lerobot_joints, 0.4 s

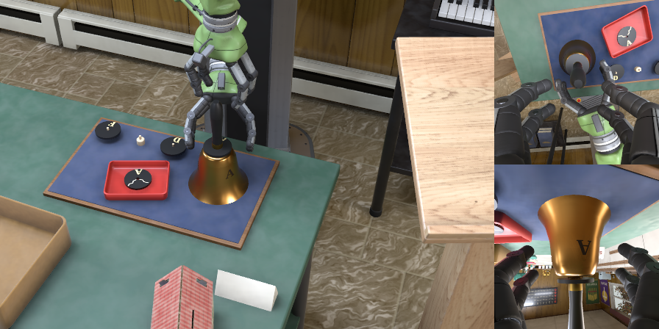R joints -26 -15 18 90 131 54 119, 561 -75 95, 82 -5 -58, 6 100 0, 108, tips 19 -62 146, 18 61 147, -18 62 146, -18 -63 147. L joints -28 32 46 28 130 134 -140, 581 -69 247, 0 0 -100, -48 -88 0, 63, tips 18 39 147, 18 -39 147, -18 -37 147, -18 38 147. Torso joints 789. Base. Camera 1614 -53 1065, -71 2 -70, 2 100 1
{"right_j1.pos": -26.4, "right_j2.pos": -15.3, "right_j3.pos": 17.9, "right_j4.pos": 89.5, "right_j5.pos": 131.3, "right_j6.pos": 54.3, "right_j7.pos": 118.9, "right_grip.pos": 85, "right_thumb_x.pos": 18.7, "right_thumb_y.pos": -62.2, "right_thumb_z.pos": 146.3, "right_index_x.pos": 18.4, "right_index_y.pos": 61.3, "right_index_z.pos": 146.8, "right_middle_x.pos": -18.4, "right_middle_y.pos": 62.3, "right_middle_z.pos": 146.5, "right_ring_x.pos": -18.4, "right_ring_y.pos": -62.5, "right_ring_z.pos": 146.6, "left_j1.pos": -28.2, "left_j2.pos": 31.8, "left_j3.pos": 45.6, "left_j4.pos": 28.5, "left_j5.pos": 130.4, "left_j6.pos": 133.9, "left_j7.pos": -139.9, "left_grip.pos": 50, "left_thumb_x.pos": 18.4, "left_thumb_y.pos": 39.2, "left_thumb_z.pos": 146.7, "left_index_x.pos": 18.4, "left_index_y.pos": -39.5, "left_index_z.pos": 146.7, "left_middle_x.pos": -18.4, "left_middle_y.pos": -37.2, "left_middle_z.pos": 147.1, "left_ring_x.pos": -18.4, "left_ring_y.pos": 37.6, "left_ring_z.pos": 146.7, "t1.pos": 789.2, "forward.pos": 0.0, "left.pos": 0.0, "turn_left.pos": 0.0}

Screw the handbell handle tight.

{"right_j1.pos": -33.5, "right_j2.pos": -27.1, "right_j3.pos": 22.5, "right_j4.pos": 103.3, "right_j5.pos": 125.6, "right_j6.pos": 65.7, "right_j7.pos": 117.9, "right_grip.pos": 86, "right_thumb_x.pos": 18.7, "right_thumb_y.pos": -62.8, "right_thumb_z.pos": 146.8, "right_index_x.pos": 18.4, "right_index_y.pos": 62.5, "right_index_z.pos": 146.6, "right_middle_x.pos": -18.4, "right_middle_y.pos": 62.7, "right_middle_z.pos": 146.0, "right_ring_x.pos": -18.4, "right_ring_y.pos": -63.1, "right_ring_z.pos": 147.0, "left_j1.pos": -21.5, "left_j2.pos": 31.3, "left_j3.pos": 51.1, "left_j4.pos": 25.3, "left_j5.pos": 127.9, "left_j6.pos": 137.5, "left_j7.pos": -148.5, "left_grip.pos": 47, "left_thumb_x.pos": 18.0, "left_thumb_y.pos": 37.6, "left_thumb_z.pos": 146.6, "left_index_x.pos": 18.4, "left_index_y.pos": -37.6, "left_index_z.pos": 146.7, "left_middle_x.pos": -18.4, "left_middle_y.pos": -38.0, "left_middle_z.pos": 147.1, "left_ring_x.pos": -18.4, "left_ring_y.pos": 38.1, "left_ring_z.pos": 147.0, "t1.pos": 789.1, "forward.pos": 0.0, "left.pos": 0.0, "turn_left.pos": 0.0}
